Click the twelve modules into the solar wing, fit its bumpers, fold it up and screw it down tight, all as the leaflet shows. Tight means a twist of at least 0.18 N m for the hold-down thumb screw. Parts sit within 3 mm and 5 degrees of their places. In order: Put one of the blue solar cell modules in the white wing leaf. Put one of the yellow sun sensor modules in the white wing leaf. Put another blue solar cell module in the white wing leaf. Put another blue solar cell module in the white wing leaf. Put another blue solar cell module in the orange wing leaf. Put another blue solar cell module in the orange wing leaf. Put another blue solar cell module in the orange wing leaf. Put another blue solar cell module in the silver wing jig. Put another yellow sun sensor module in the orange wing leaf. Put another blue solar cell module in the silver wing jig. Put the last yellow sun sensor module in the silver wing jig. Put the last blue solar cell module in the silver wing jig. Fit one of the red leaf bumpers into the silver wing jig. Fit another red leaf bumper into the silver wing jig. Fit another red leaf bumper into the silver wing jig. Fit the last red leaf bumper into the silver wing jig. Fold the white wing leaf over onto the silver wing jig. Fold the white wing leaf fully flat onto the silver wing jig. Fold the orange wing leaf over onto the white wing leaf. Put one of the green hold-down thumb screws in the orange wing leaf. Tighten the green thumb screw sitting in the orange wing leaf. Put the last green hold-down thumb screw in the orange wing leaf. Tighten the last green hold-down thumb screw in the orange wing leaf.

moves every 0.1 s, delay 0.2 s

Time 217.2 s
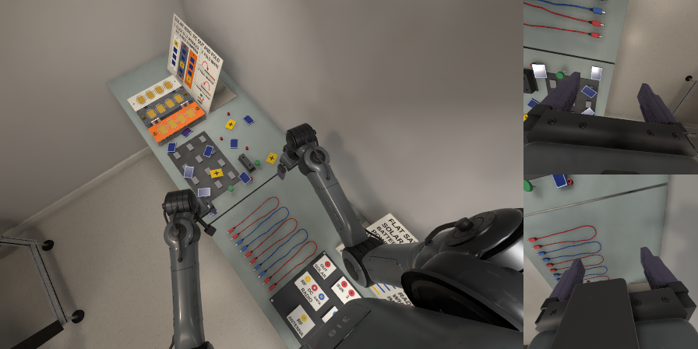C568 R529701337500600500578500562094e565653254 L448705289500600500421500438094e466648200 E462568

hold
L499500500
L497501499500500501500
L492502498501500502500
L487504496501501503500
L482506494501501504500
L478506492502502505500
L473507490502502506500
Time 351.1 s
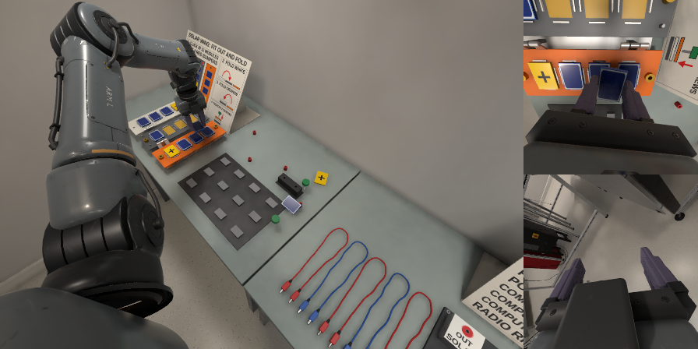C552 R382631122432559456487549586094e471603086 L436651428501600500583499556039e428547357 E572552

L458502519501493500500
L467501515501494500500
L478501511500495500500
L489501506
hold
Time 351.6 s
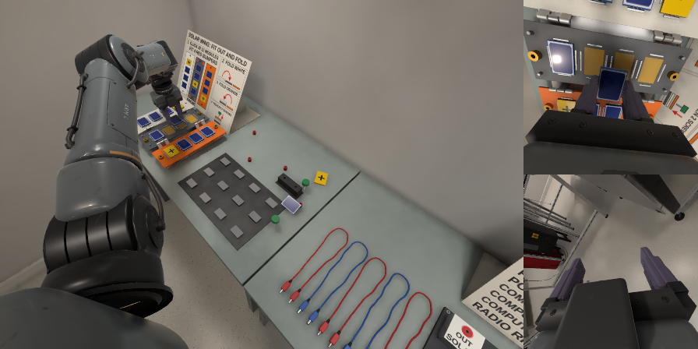C552 R382631123432559456487549586094e471603086 L414651437501600500575499566039e429560360 E571552

hold
hold
B501501500
B509504500
B523510500
B535516500
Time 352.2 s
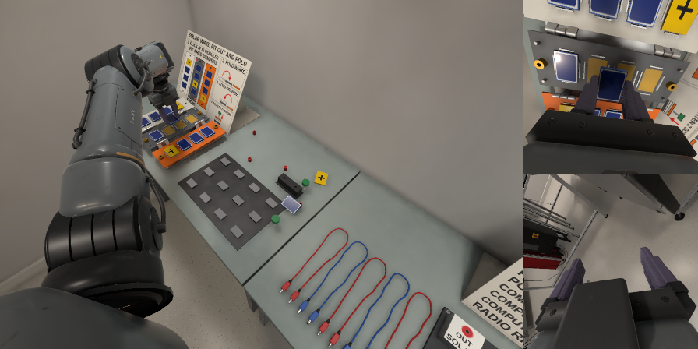C552 R382631122432559456487549586094e471603086 L410651439500600500573500568039e430563361 E572552

B539518500
B534516500
B521510500
hold
hold
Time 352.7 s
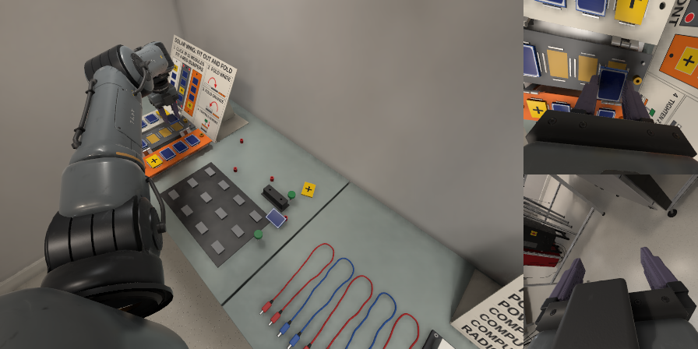C551 R383632123432559456487549586094e472604087 L410651440501600501573499568039e431564362 E571552

hold
hold
hold
hold
L499500499
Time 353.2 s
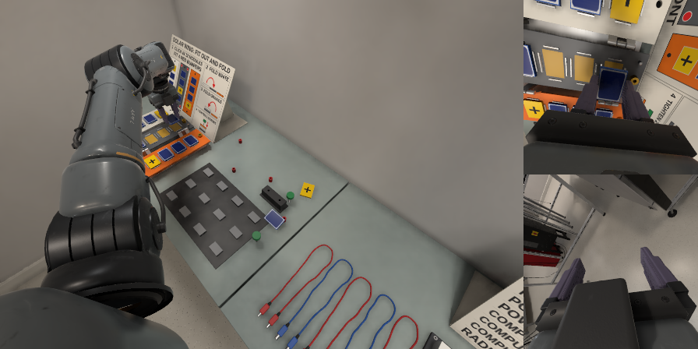C552 R382631122432559456487549586094e471603086 L410651439500600500573500568039e430563361 E572552

hold
hold
L500500500500500500490
L500500500500500500490
L500500500500500500490
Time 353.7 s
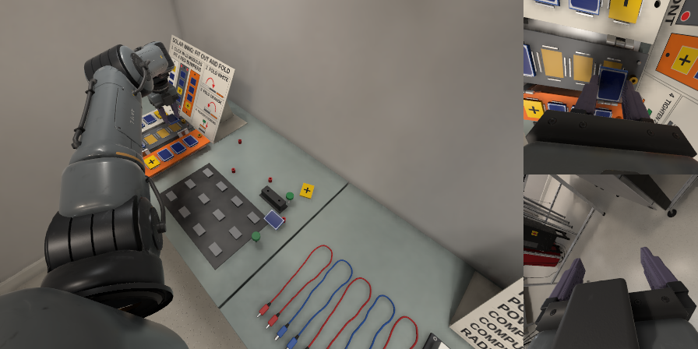C552 R382631123432559456487549586094e471604086 L410651439500600500573500568039e430563361 E572552

hold
L500501500
L500507500
L500513500
L500516500500500501500
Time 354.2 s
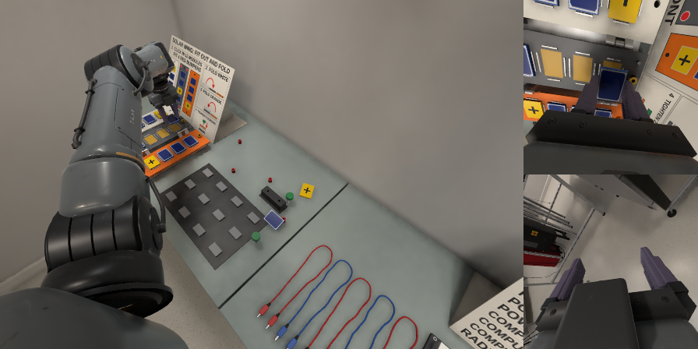C552 R382631123432559456487549586094e471604086 L410652439500600500573499568039e430563361 E571552

L500515501
L500513501
L500511500
L500508500
L500507500
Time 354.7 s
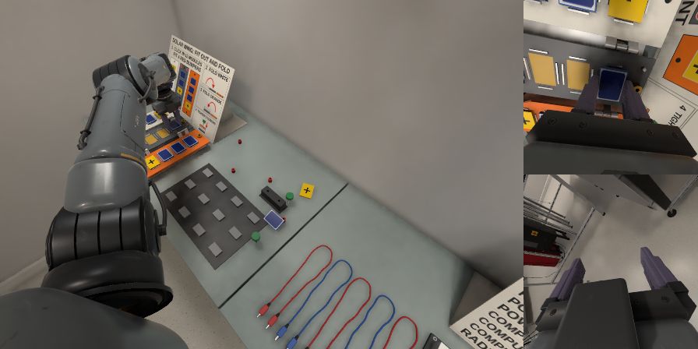C552 R382631123432559456487549586094e471604086 L410660439500600500573500568039e430568361 E571552

L500508500
L500511500
L500512500
L500512500
hold
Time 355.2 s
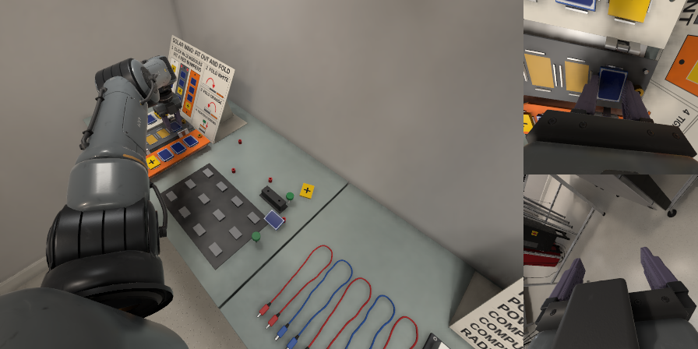C552 R382631123432559456487549586094e471604086 L410661439500600500573501569039e431570361 E572552

hold
L500509500
L500506500
L500503500
L500502501
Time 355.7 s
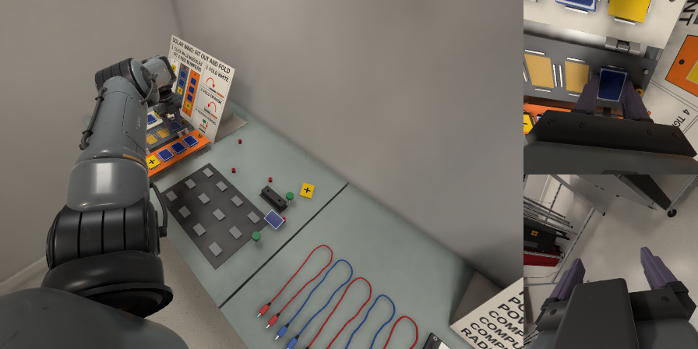C552 R382631122432559456487549586094e471604086 L410661439500600500573500569039e431570361 E572552

L500501501
hold
hold
L501501501500501500510
L501501501500501500507
hold
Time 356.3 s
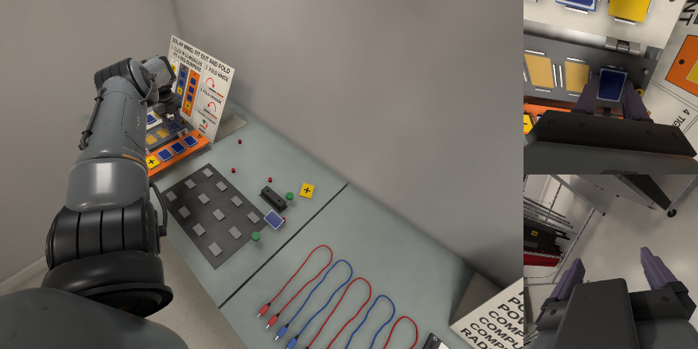C552 R382631122432559456487549586094e471603086 L410661439500600500573500569039e431570361 E572552

hold
L500496500
L501486500
L506478497500503500521
L516477491500510500500
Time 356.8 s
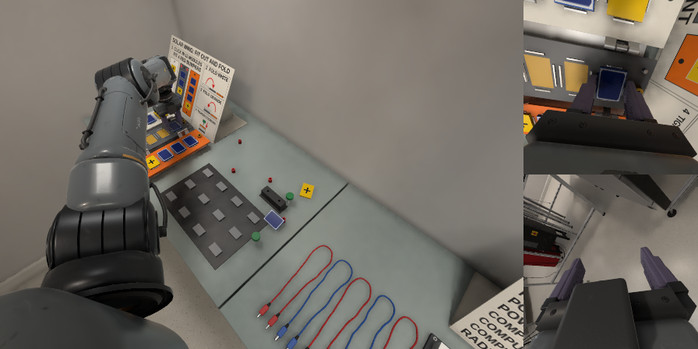C552 R382631122432559456487549586094e471603086 L410661439500600500573501568046e431569361 E572552

L527482483500517500500
L536490475500522500500
L542496471499525500500
L545498471499527500500
L545498472500527500500
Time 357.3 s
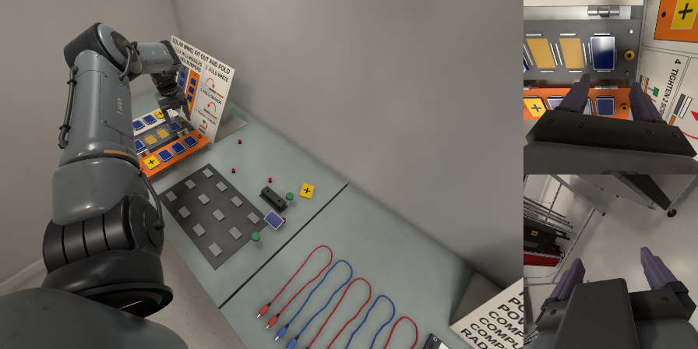C552 R382631123432559456487549586094e471603086 L419651434500600500585500553064e427551358 E572552

L544499472500528500500
L543500473499529500500
L542500474499530499500
L542500475499530499500
L544501474499530500500
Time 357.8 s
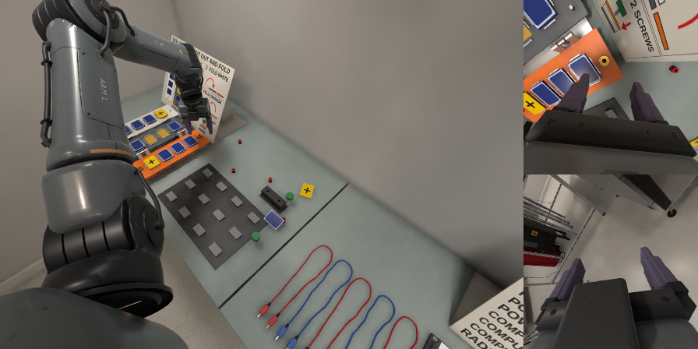C552 R382631123432559456487549586094e471603086 L445650417499600501600501498067e430537353 E572552

L546503474500529500500
L547503474500527500500
L546503474499525500500
L546503475499524499500
L547503475500523499500
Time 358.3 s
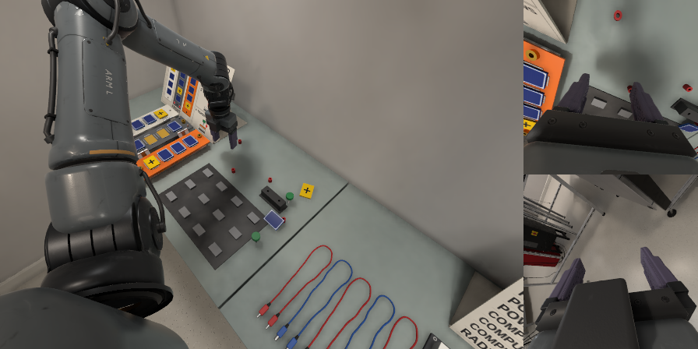C552 R382631123432559456487549586094e471604086 L470651403499600500584501445067e439531352 E571552

L547504475500522500500
L547505475500522500500e531499501
L547504476500524500500e534498499
L547504476500527499500e536499497
L547504476499527499500
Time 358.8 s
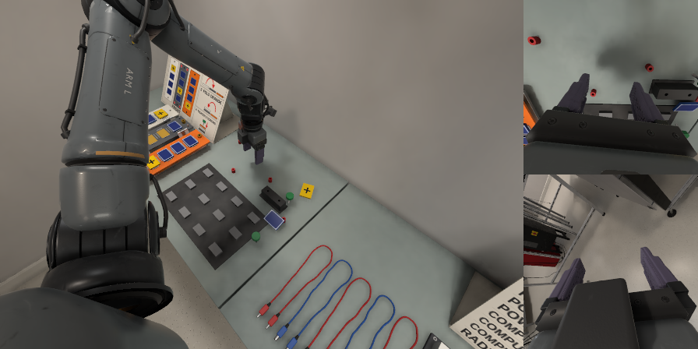C552 R382631123432559456487549586094e471604086 L496653389499600500552501415067e452531353 E572552

L547504475499527500500
L547504475500527500500e534506496
L547504476500527499500e526513500
L544504477500526499500e525513499
L539504480500522500500e524513498
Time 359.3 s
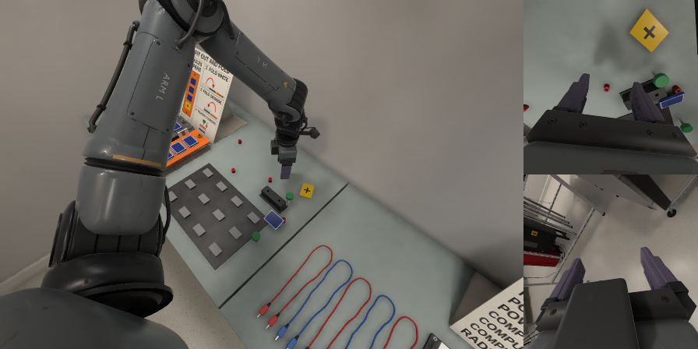C552 R382631123432559456487549586094e471604086 L522655375499600500503500400067e473531351 E572552

L530503484500517500500e518512499
L518502490500511500500e510508500
L508500496
hold
hold
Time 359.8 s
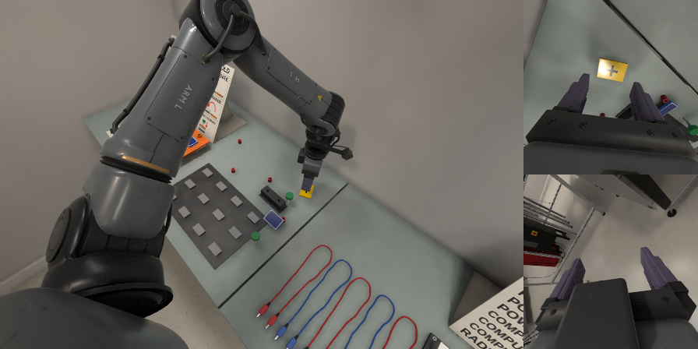C552 R382631122432559456487549586094e471603086 L540657366500600500466500406067e484538350 E571552

hold
L499508500
L499517500
L499520500
L500519500500501499500
